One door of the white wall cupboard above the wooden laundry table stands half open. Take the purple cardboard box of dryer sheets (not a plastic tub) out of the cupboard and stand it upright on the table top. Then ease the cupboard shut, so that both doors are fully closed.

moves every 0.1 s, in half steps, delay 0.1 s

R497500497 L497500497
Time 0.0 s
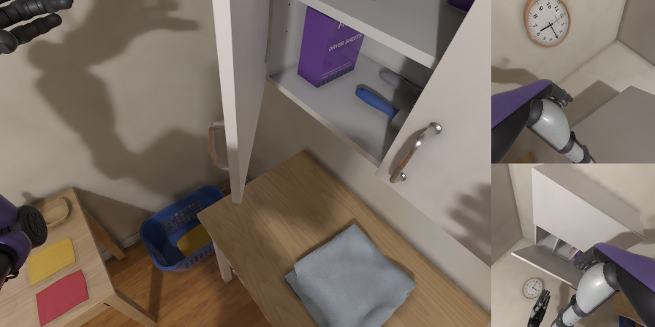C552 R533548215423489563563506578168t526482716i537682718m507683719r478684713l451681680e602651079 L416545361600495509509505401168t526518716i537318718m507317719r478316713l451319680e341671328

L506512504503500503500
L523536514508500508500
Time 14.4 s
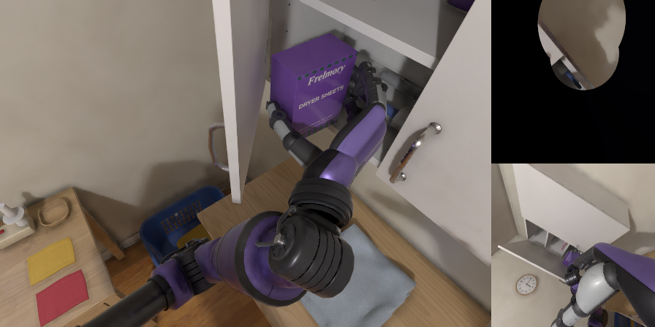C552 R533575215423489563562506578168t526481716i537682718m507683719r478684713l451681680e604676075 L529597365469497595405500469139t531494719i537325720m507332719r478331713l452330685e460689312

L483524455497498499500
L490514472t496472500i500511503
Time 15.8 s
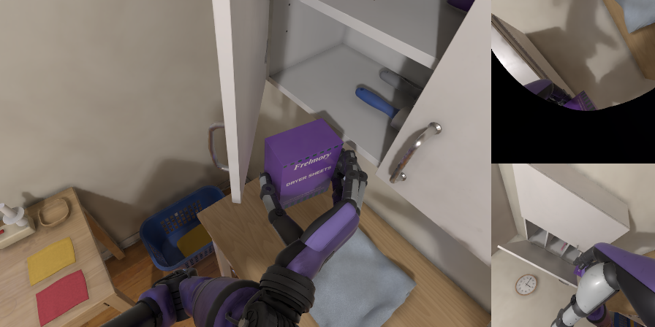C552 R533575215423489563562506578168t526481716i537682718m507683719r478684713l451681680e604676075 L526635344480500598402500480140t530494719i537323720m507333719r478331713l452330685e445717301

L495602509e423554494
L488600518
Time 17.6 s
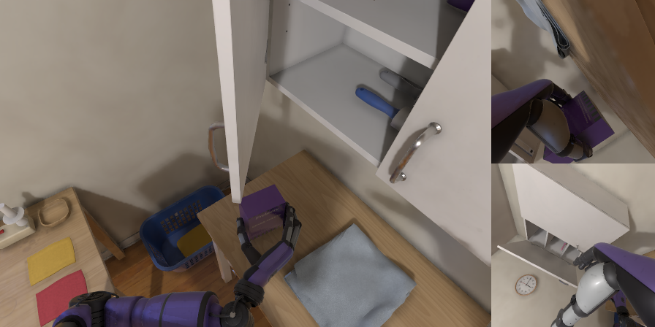C552 R533575215423489563563506578168t526481716i537682718m507683719r478684713l451681680e604675075 L509733369478499598402501478140t530494719i537323720m507332719r478331713l452330685e372743293

L497534497
L498516496
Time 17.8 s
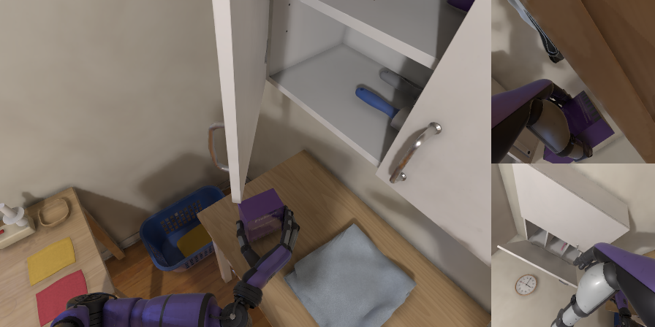C552 R533575215423489563563506578168t526481716i537682718m507683719r478684713l451681680e604676075 L508738369479499598402501479140t530494719i537323720m507332719r478331713l452330685e370744292

hold
hold
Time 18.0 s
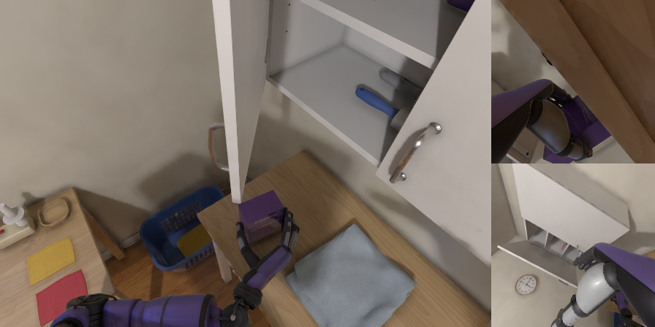C552 R533575215423489563563506578168t526481716i537682718m507683719r478684713l451681680e604676075 L508741369479499598402501479140t530494719i537323720m507332719r478331713l452330685e370744291

hold
hold
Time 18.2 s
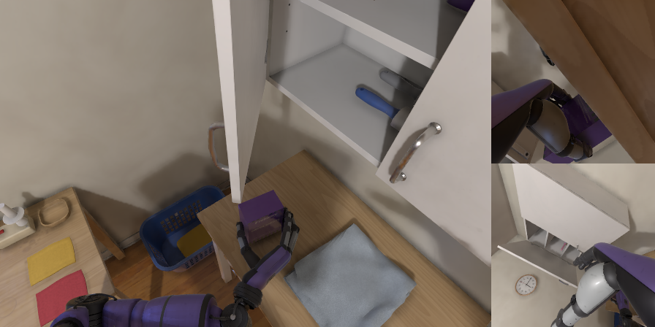C552 R533575215423489563562506578168t526481716i537682718m507683719r478684713l451681680e604676075 L509741369479500598402500479140t530494719i537323720m507332719r478331713l452330685e370744291

hold
L502496499
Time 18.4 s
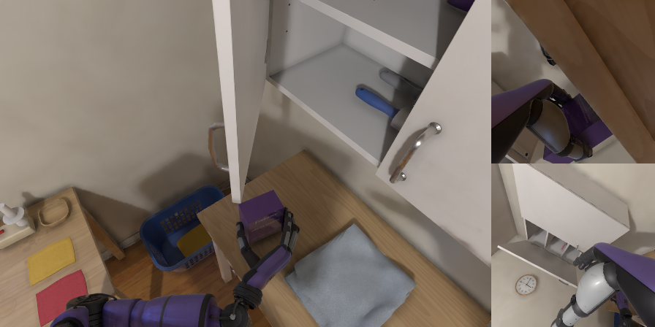C552 R533575215423489563563506578168t526481716i537682718m507683719r478684713l451681680e604676075 L509741369479500598402500479140t530494719i537323720m507332719r478331713l452330685e370744291

hold
hold
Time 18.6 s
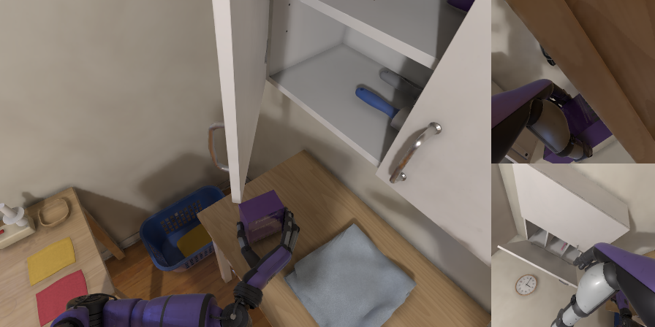C552 R533575215423489563562506578168t526481716i537682718m507683719r478684713l451681680e604676075 L509741369479500598402500479140t530494719i537323720m507332719r478331713l452330685e370744291

hold
hold
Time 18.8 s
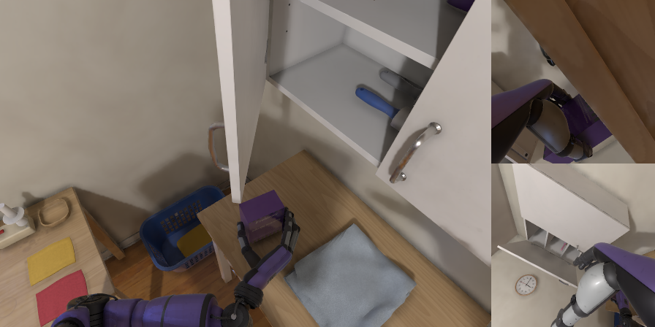C552 R534575215423489563562506578168t526481716i537682718m507683719r478684713l451681680e604676075 L509741369479500598402500479140t530494719i537323720m507332719r478331713l452330685e370744291

L497498497
L497502499
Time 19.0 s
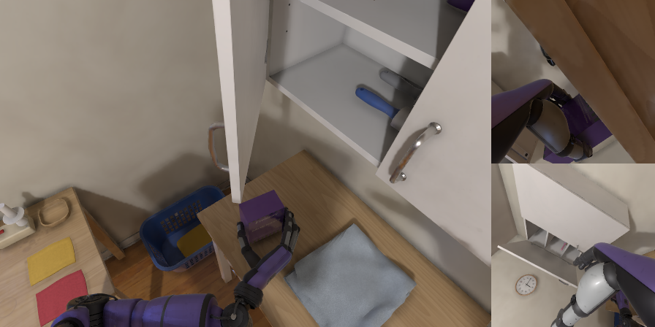C552 R533575215423489563562506578168t526481716i537682718m507683719r478684713l451681680e604676075 L509741369479500598402500479140t530494719i537323720m507332719r478331713l452330685e370744291

L499506498
L499506498
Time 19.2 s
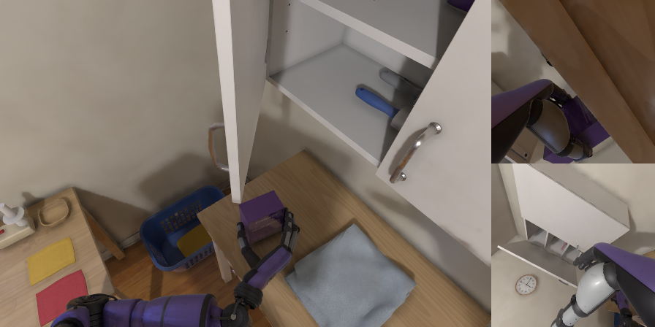C552 R533575215423489563562506578168t526481716i537682718m507683719r478684713l451681680e604676075 L509742369479500598402500479140t530494719i537323720m507332719r478331713l452330685e370744291

L498506496
L497506497
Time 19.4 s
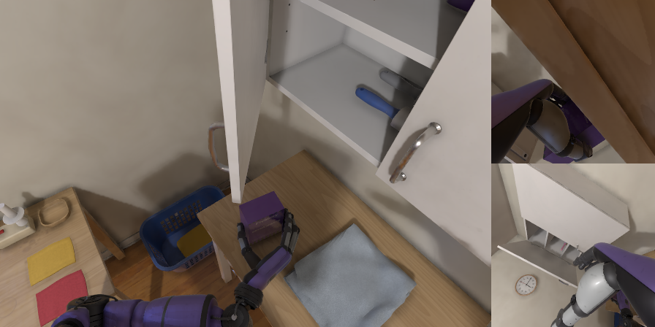C552 R533575215423489563563506578168t526481716i537682718m507683719r478684713l451681680e604676075 L509743369479500598402500479140t530494719i537323720m507332719r478331713l452330685e370744291

L497508499
L497510499
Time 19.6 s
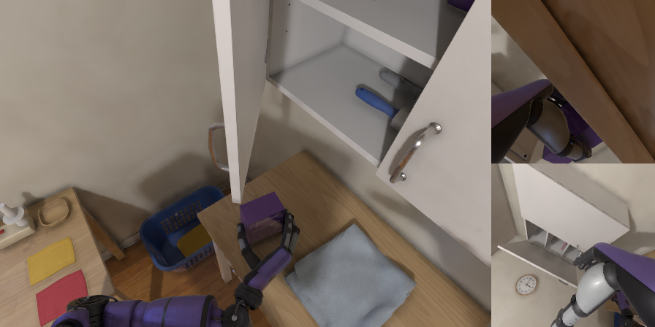C552 R533575215423489563562506578168t526481716i537682718m507683719r478684713l451681680e604676075 L509743369479500598402500479140t528494719i537323720m507332719r478331713l452330685e370745290

L497512499t501472500r501503500
R497500499 L497494499
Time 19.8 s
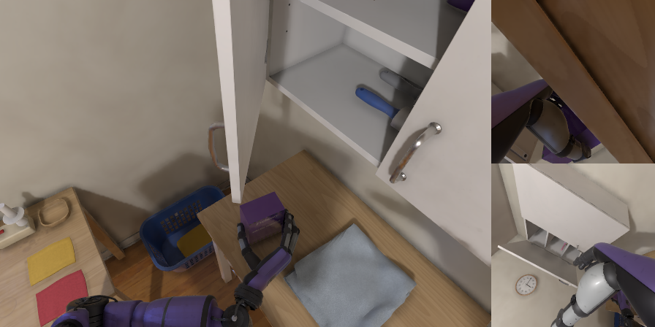C552 R533575215423489563562506578168t526481716i537682718m507683719r478684713l451681680e604676075 L509744369479500598402500479140t526494719i537323720m507332719r478330713l452330685e370745290

Lt505472500i500512503
hold
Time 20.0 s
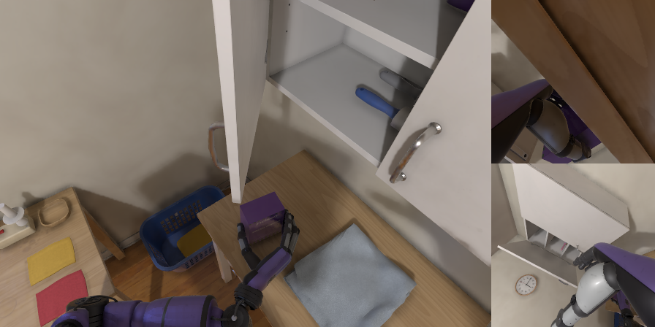C552 R534576215423489563563506578168t526482716i537682718m507683719r478684713l451681680e604676075 L509744369479500598402500479140t527494719i537324720m507332719r479330713l452330685e370745290

hold
L497498499502500499500
